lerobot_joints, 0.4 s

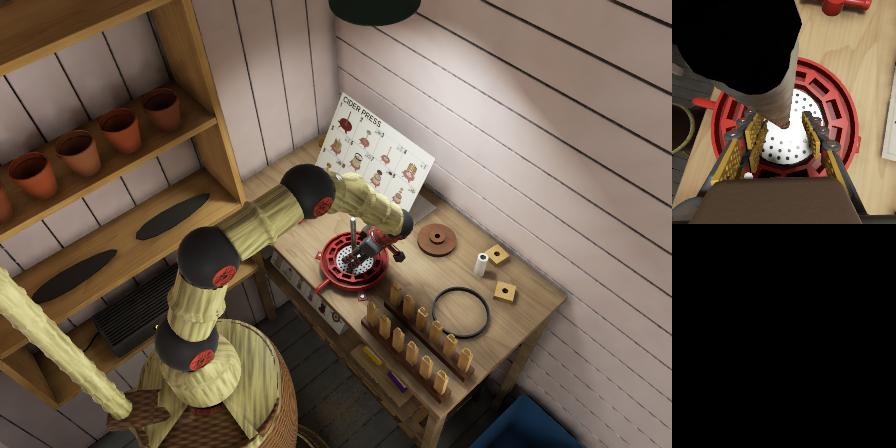R joints 56 28 48 70 37 50 -137, 444 -391 62, 30 39 -87, 79 -62 -1, 49. Torso joints 435. Base. Camera -498 -314 1442, 61 -2 -79, -9 -99 -5
{"j1.pos": 56.5, "j2.pos": 28.1, "j3.pos": 48.3, "j4.pos": 70.4, "j5.pos": 37.2, "j6.pos": 49.8, "j7.pos": -136.8, "grip.pos": 37, "t1.pos": 435.1, "forward.pos": 0.0, "left.pos": 0.0, "turn_left.pos": 0.0}

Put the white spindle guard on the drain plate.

{"j1.pos": 59.3, "j2.pos": 26.1, "j3.pos": 46.4, "j4.pos": 70.9, "j5.pos": 34.4, "j6.pos": 53.6, "j7.pos": -135.9, "grip.pos": 37, "t1.pos": 435.1, "forward.pos": 0.0, "left.pos": 0.0, "turn_left.pos": 0.0}
